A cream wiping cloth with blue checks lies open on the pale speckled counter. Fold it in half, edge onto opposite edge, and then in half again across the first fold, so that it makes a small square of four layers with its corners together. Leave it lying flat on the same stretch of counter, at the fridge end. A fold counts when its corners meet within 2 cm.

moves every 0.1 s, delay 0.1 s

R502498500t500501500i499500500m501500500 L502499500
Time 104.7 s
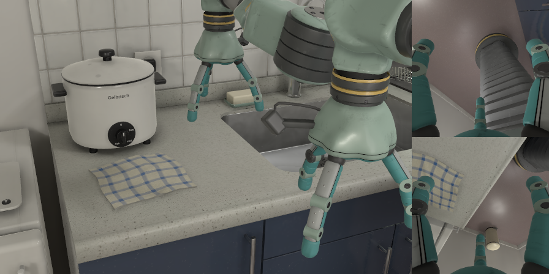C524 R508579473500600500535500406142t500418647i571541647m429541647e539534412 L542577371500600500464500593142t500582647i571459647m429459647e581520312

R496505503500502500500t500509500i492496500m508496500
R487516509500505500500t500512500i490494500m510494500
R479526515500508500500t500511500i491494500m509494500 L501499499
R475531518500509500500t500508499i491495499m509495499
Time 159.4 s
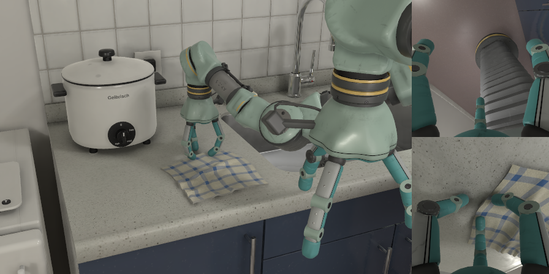C524 R498629523500600500538500408038t500472646i524514646m477513646e544592474 L542577371500600500464500593142t500582647i571459647m429459647e581520312

R503502497t500504500i497498500m503498500e499501495
R503502497t500504500i497498501m503498501e497499493
R503501496t500504500m503499501e498500493
Rt500505500i497499501m503499501
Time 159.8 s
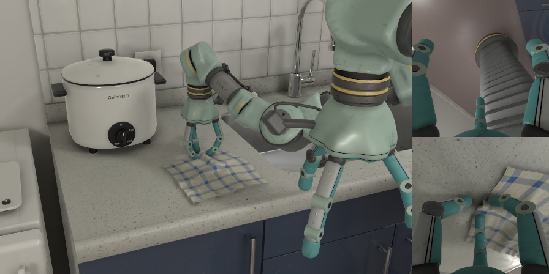C524 R498629522499600500539500408028t500477646i519511646m481510646e543591473 L542577371500600500464500593142t500582647i571459647m429459647e581520312

R503502497t500504500i497499501m504499501
R503502497t500504501i497499501
R503502496t500504500i497499500m504499500
R503502496t500505500i496499501m504499501
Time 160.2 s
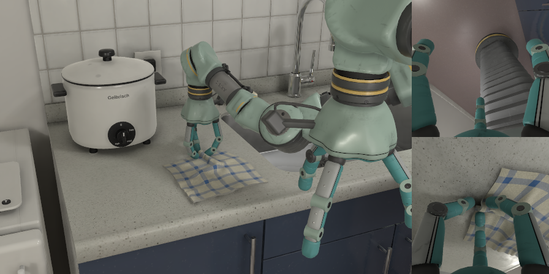C524 R498629522499600500539500408019t500482647i515508646m485508646e543592472 L542577371500600500464500593142t500582647i571459647m429459647e581520312

R503502496t500506499i496498500m504498500
R503502496t500505500m503498501
R503502496t500505500i497498501m503498501
Rt500504500i497499501m503499501
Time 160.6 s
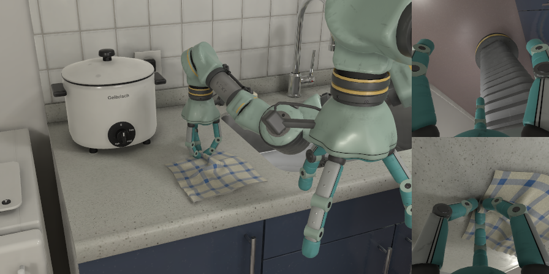C524 R498629521499600500539501408008t500488647i511506646m490505646e543592471 L542577371500600500464500593142t500582647i571459647m429459647e581520312

Rt500505500i497499501m504499501
Rt500505500i496499501m504499501
Rt500506499i495498500m501501500
R503500496503499501500t500502499i496499500
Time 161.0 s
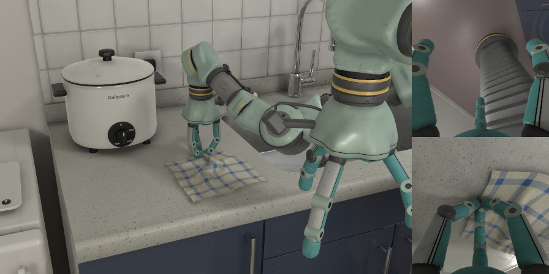C524 R499629521499600500539501408003t500490648i509504648m492503648e543592471 L542577371500600500464500593142t500582647i571459647m429459647e581520312

R504492492513499505500t500513493i486493491m515492491
R506484488522498509500t500524485i473485478m529484478
R508478485528497513500t500533476i463480463m538479463
R509476483529496514500m538479463
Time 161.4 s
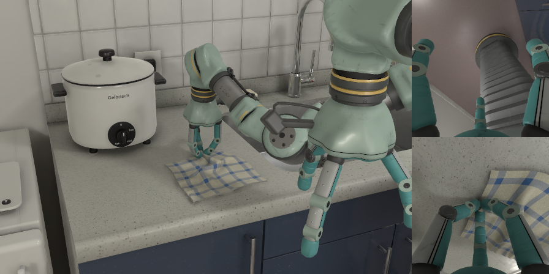C524 R499627519493598516540518410001t500492647i508504647m492504647e548601461 L541577371500600500464500593142t500582647i571459647m429459647e581520312

R510477482529497514500i464480464
R511479479527497513500
R513481473523497512500e538535481
R516482465519497510500e535529477
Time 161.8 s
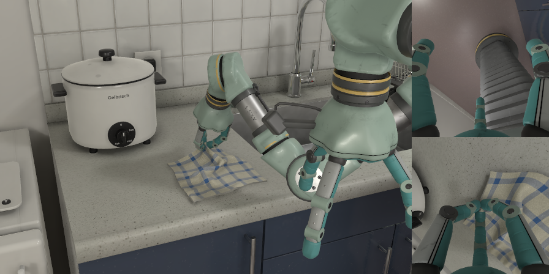C524 R502619513477585548538553424000t500493647i508504647m493504647e560615453 L542577371500600500464500593142t500582647i571459647m429459647e581519312

R520483459516498509500e534524472
R522485456516499508500e537524474
R523492457519499510500e548528485
R523499461522498511500
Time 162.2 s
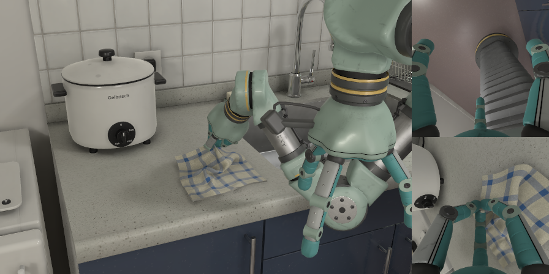C524 R508613500467570563533571438000t500493647i508503647m493504647e574624444 L542577371500600500464500593142t500582647i571459647m429459647e581519312

R523507464525497513500
R521511465525497514500
R519514465522497513500
R516515465518497512500
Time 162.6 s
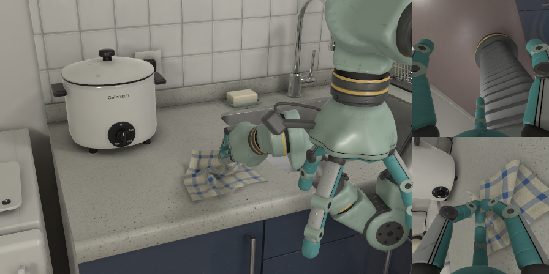C524 R515615488457544579522590462000t500493647i508503647m493504647e597634448 L542577371500600500464500593142t500582647i571459647m429459647e581519313

R514516465514498509500m537479464
R512514470510498507500
R508509480506499504500
hold
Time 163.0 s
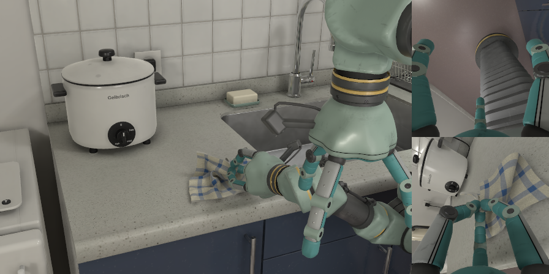C524 R519620477451526583513597478000t500493647i508503647m493503647e607636449 L542577371500600500464500593142t500582647i571459647m429459647e581520313

hold
hold
hold
hold
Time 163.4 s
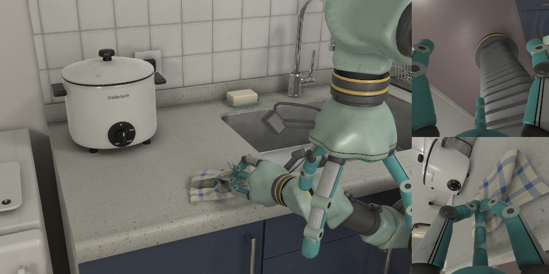C524 R519621476451524584513597479000t500493647i508503647m493504647e608636449 L542577371500600500464500593142t500582647i571459647m429459647e581520313

hold
R500499501
hold
hold
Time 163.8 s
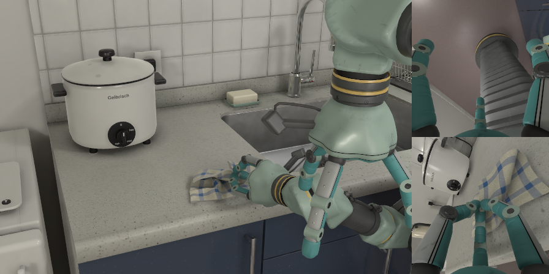C524 R519621476451524584513597479000t500493647i507503647m493504647e608636449 L542577371500600500464500593142t500582647i571459647m429459647e581520313

hold
hold
R502498500
hold
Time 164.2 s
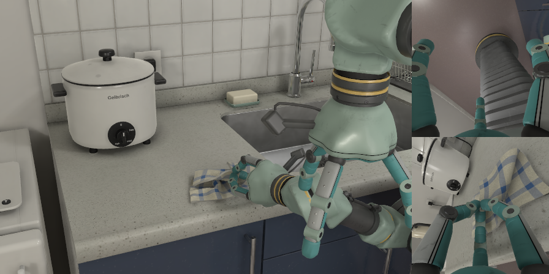C524 R519621476451524584513597479000t500493647i507503647m493504647e608636449 L542577371500600500464500593142t500582647i571459647m429459647e581520313

hold
hold
hold
hold
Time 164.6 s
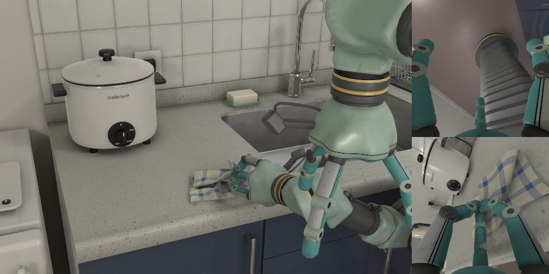C524 R519621476451524584513597479000t500493647i507503647m493504647e608636449 L542577371500600500464500593142t500582647i571459647m429459647e581520313

hold
hold
hold
hold
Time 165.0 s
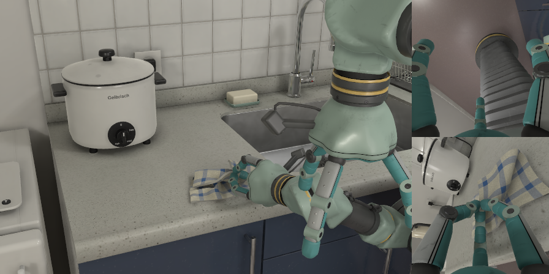C524 R519621476451524584513597479000t500493647i507503647m493504647e608636449 L542577371500600500464500593142t500582647i571459647m429459647e581520313

hold
hold
hold
hold
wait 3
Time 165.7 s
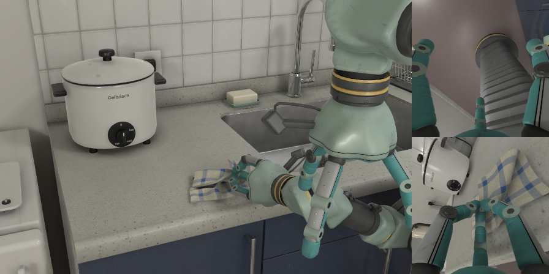C524 R519621476451524584513597479000t500493647i507503646m493504647e608636449 L542577371500600500464500593142t500582647i571459647m429459647e581520313

hold
hold
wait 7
R503496498497499499500e497500499
R504494495494497497500e496500499
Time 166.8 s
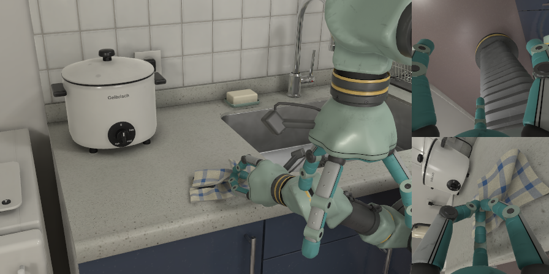C524 R519621476451524583513597479000t500493647i507503646m493504647e608636449 L542577371500600500464500593142t500582647i571459647m429459647e581520313

R506492493492495496500e495499498
R506492492492494495500e496499497
R507492493492494494500e495499496
R506492493493495494500e494499495
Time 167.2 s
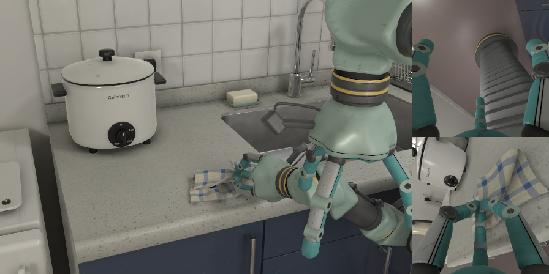C524 R520619474448533579518595473000t500493647i507503646m493504647e607636449 L542577371500600500464500593142t500582647i571459647m429459647e581520313

R504494495495496496500
hold
hold
hold
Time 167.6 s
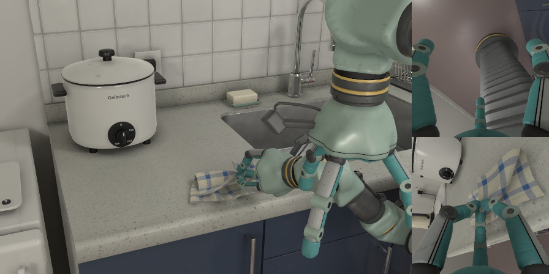C524 R521618472446541574524591467000t500493647i507503646m493504647e606636448 L542577371500600500464500593142t500582647i571459647m429459647e581520313

hold
hold
hold
R502503500498501499500
R502507499497502498500e495499501
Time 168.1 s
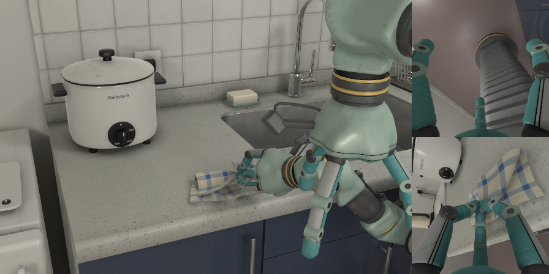C524 R522618472446541574525591467000t500493647i507503646m493504647e606636447 L542577371500600500464500593142t500582647i571459647m429459647e581520313

R502511499495503497500e493499503
R501512499495504497500e492499503
R501512499495504497500
R501511499496503497500
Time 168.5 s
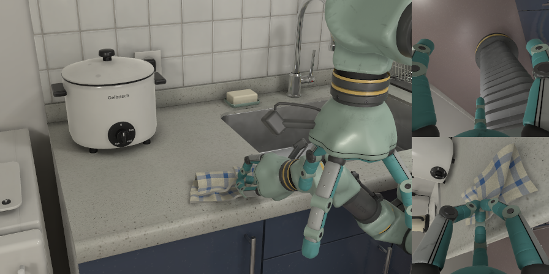C524 R522623471451547573526588461000t500493647i507503646m493504647e604636448 L542577371500600500464500593142t500582647i571459647m429459647e581520313

R502507499497502498500
hold
hold
hold
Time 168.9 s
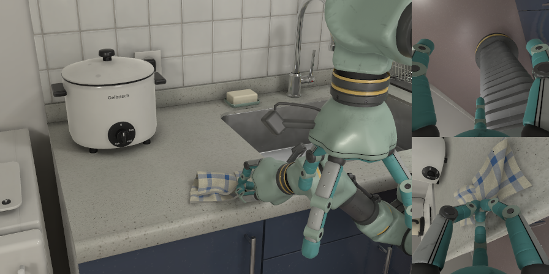C524 R522625471453550573527587458000t500493647i507503646m493504647e604636447 L542577371500600500464500593142t500582647i571459647m429459647e581520313

hold
hold
hold
hold
hold
R501499500
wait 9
R502498497e497500501
R503497495501500501500e497500502
R504496493e499500500
R505496493501500501500e500499497
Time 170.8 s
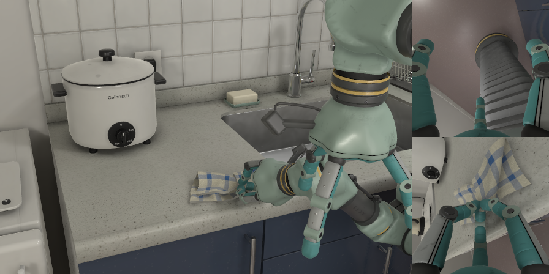C524 R523625470453549573527587459000t500493647i507503646m493504647e604636448 L542577371500600500464500593142t500582647i571459647m429459647e581520313

R505496492502500501500e500499497
R504496492e499500500
R503497495501500501500
hold
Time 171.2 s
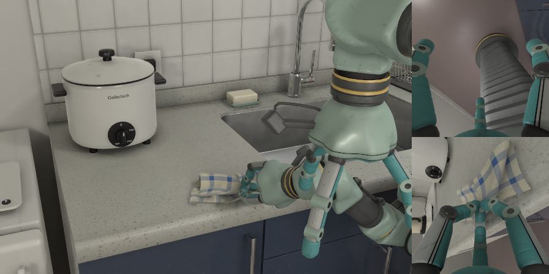C524 R524624467452547574526588460000t500493647i507503646m493504647e605636447 L542577371500600500464500593142t500582647i571459647m429459647e581520313

hold
hold
hold
Re495499507
Re491499515
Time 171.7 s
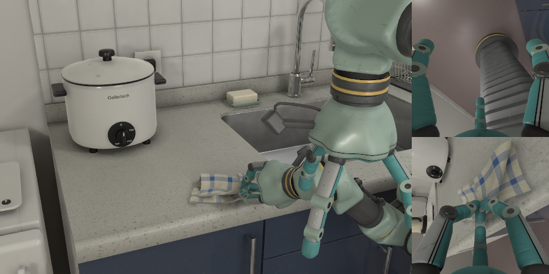C524 R524624467452547574526588460000t500493647i507503646m493504647e604636448 L542577371500600500464500593142t500582647i571459647m429459647e581520313

Re487498522
Re485497524
Rt500529478i465481467m536480465e486497521
Rt500517487i477488481m523487480
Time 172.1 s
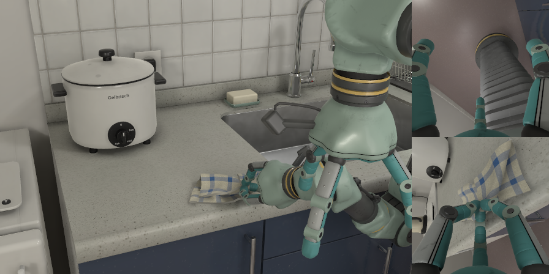C524 R524624468452547574525588460000t500493647i507503646m493504647e601635456 L542577371500600500464500593142t500582647i571459647m429459647e581520313

R501499499t500497497i499501496m501499495
Rt500485500i512509500m488507500
Rt500484501i513510501m486509501
Rt500486502i513509503m487509502
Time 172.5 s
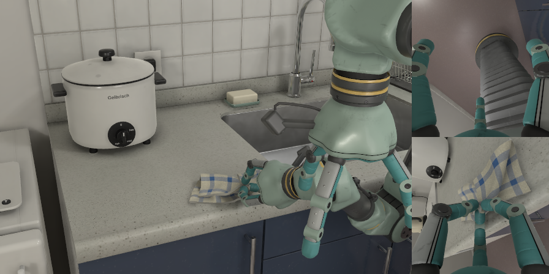C524 R524624467452547574525588460019t500481646i515508645m485508646e600635457 L542577371500600500464500593142t500582647i571459647m429459647e581520313

R501498499t500495500i506504501m494504501
R502497497501502500500t500500499i501501500m499501500
R502496494501504500500t500501500
R502496492500505500500
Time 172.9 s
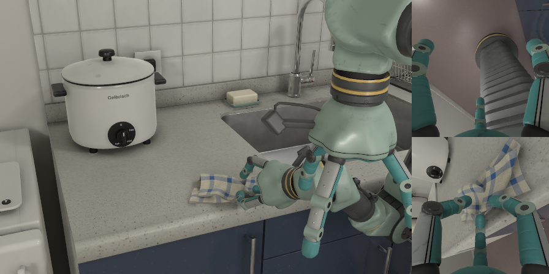C524 R524623467453547575525588460031t500476646i520512646m479512647e600635454 L542577371500600500464500593142t500582647i571459647m429459647e581520313

R502496492500505500500
R503496492500505500500
R502496493500504500500
R502497495
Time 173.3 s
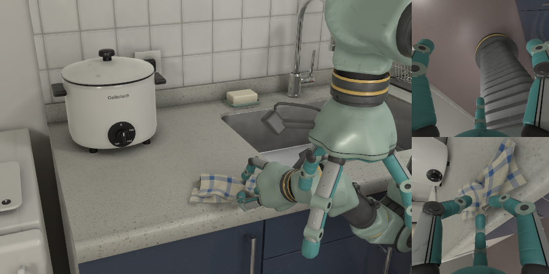C524 R524623464458547578523588459031t500476647i520512646m480512646e599635447 L542577371500600500464500593142t500582647i571459647m429459647e581520313

hold
hold
R501498500
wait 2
Re495499505
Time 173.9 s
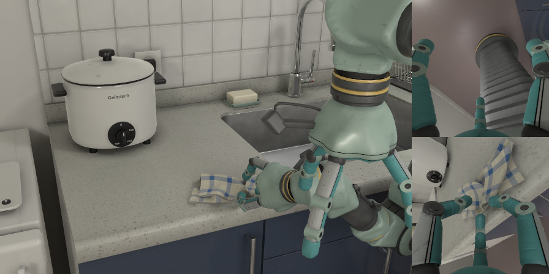C524 R524622463459547578522588458031t500476647i520512646m480512646e599635446 L542577371500600500464500593142t500582647i571459647m429459647e581520313

Re493499510
Re491498513
R497496498
R487491492e484495488
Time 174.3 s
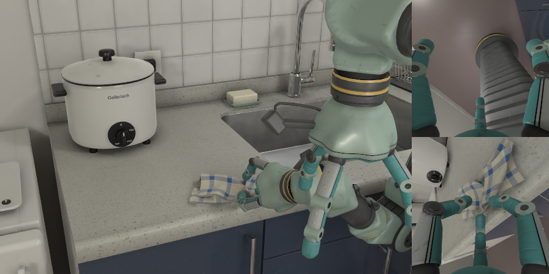C524 R524622463458547578522588459031t500476647i520512646m480512646e597634449 L542577371500600500464500593142t500582647i571459647m429459647e581519313

R480486488498500500500e479492475
R476484488495499498500e475489474
R478483493492497496500e471487481
R481483499488495493500e470486487
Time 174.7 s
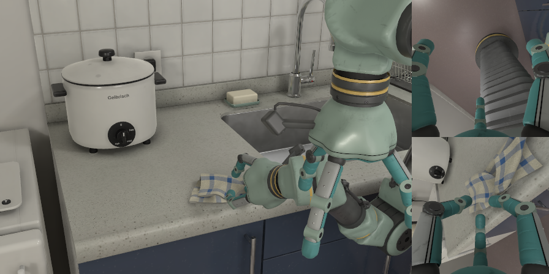C524 R516618460459551575524586455031t500476647i520512646m480512646e589631441 L542577371500600500464500593142t500582647i571459647m429459647e581519313

R483484504485493491500
R484483507483493490500e471481471
R485484508483493489500e472476460
R488485511483493489500e471471454
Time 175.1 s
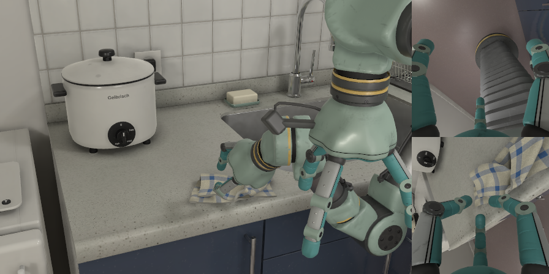C524 R510613461461569561538572442031t500476647i520512646m480512646e579625432 L542577371500600500464500593142t500582647i571459647m429459647e581519313

R493488514484494489500e470466455
R498492519484495488500
R503494523484496487500
R505496526484496487500
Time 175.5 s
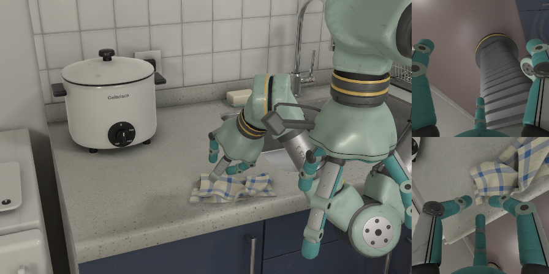C524 R509611467468585543550553432031t500476647i520512646m480512646e568612418 L542577371500600500464500593142t500582647i571459647m429459647e581520313

R506497527483496487500
R507497527484497487500
R507497527484497486500
R507496527484497486500
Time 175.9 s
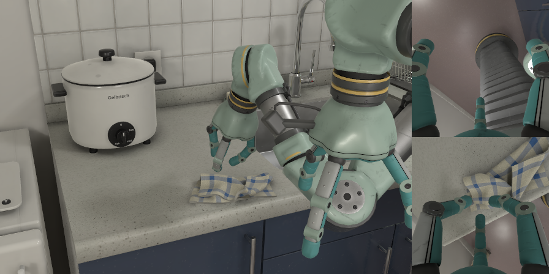C524 R511610476481595524560530426031t500476647i520512646m480512646e554595414 L542577371500600500464500593142t500582647i571459647m429459647e581519312

R506497522486497488500
R504497513
hold
hold
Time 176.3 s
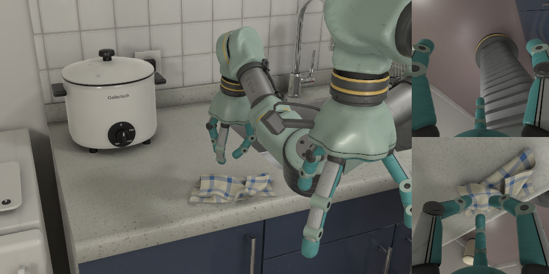C524 R512610481491599511564514425031t500476647i520512646m480512646e544582418 L542577371500600500464500593142t500582647i571459647m429459647e581519312

R502498499500500500500
hold
hold
Re500498499
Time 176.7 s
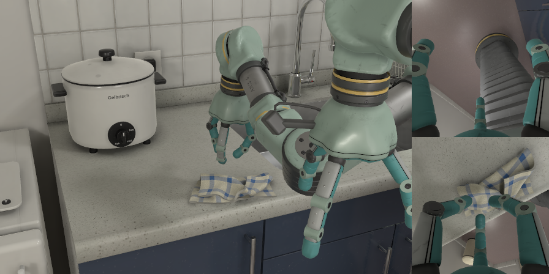C524 R512610481491599511564514425031t500476647i520512646m480512646e544582418 L542577371500600500464500593142t500582647i571459647m429459647e581519312

R501498500e498490494
Re497479488
Re496471484
Re496465483
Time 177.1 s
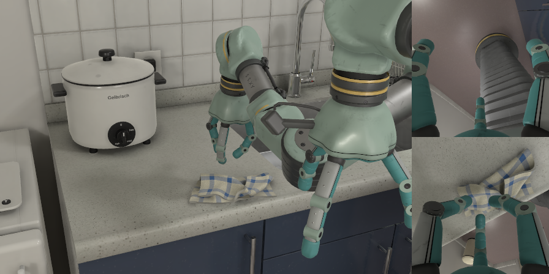C524 R512610481491599510564514425031t500476647i520512646m480512646e543576414 L542577371500600500464500593142t500582647i571459647m429459647e581519313

Re496463485
Re496460487
Re496458490
Re497457491
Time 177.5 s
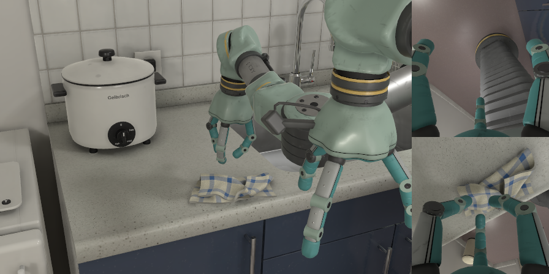C524 R512610481491599510564514425031t500476647i520512646m480512646e542562410 L542577371500600500464500593142t500582647i571459647m429459647e581519313

Re497455495
Re497452497
Re498451502
R501498500e499452504
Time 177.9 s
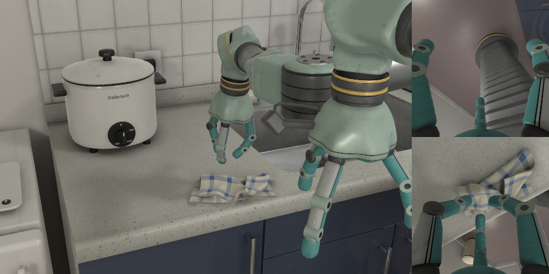C524 R512610481491599510564514425031t500476647i520512646m480512646e540545409 L542577371500600500464500593142t500582647i571459647m429459647e581519313

Re500453507
Re500461509
hold
hold
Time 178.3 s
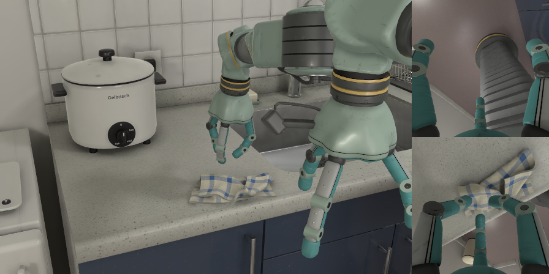C524 R512610481491599510564514425031t500476647i520512646m480512646e540531412 L542577371500600500464500593142t500582647i571459647m429459647e581519313

hold
hold
R503502504499505499500t500493500i506503500m494503500
R505507510497511497500t500485500i513507500m487508500
R506511514496515497500t500478500i520511500m480511500
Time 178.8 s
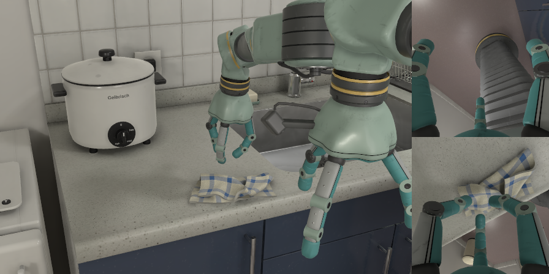C524 R513611482492599510562513423037t500473647i523513646m477513646e539531413 L542577371500600500464500593142t500582647i571459647m429459647e581519313

R506512516495517497500t500479500i520511500m481511500
R506512516495518497500
R507511516495518497500i507504500m493504500
R507511515495518498500
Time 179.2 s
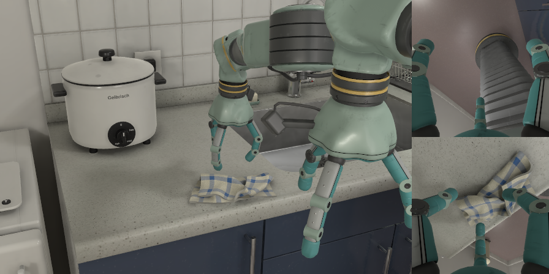C524 R514615487498600506546506411083t500450647i543525646m457525647e536535421 L542577371500600500464500593142t500582647i571459647m429459647e581519313

R507510514495517498500
R505507509496512499500
hold
hold
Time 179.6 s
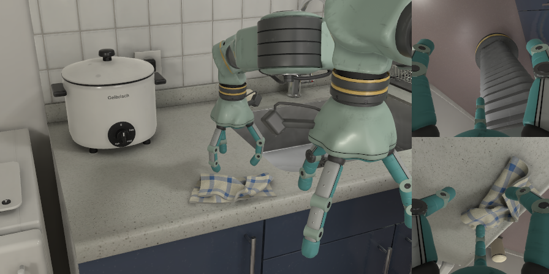C524 R516619491500600500529500404086t500449647i544525647m456525647e533537427 L542577371500600500464500593142t500582647i571459647m429459647e581519312

hold
hold
hold
hold
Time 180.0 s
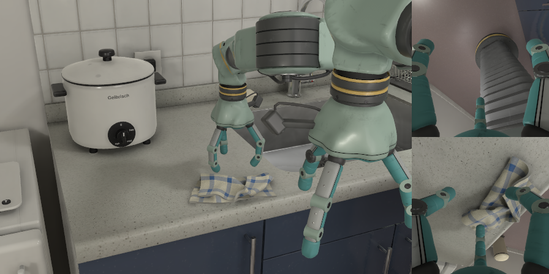C524 R516619491500600500528500404086t500449647i544525647m456526647e533537427 L542577371500600500464500593142t500582647i571459647m429459647e581519312

hold
R502498499
hold
hold
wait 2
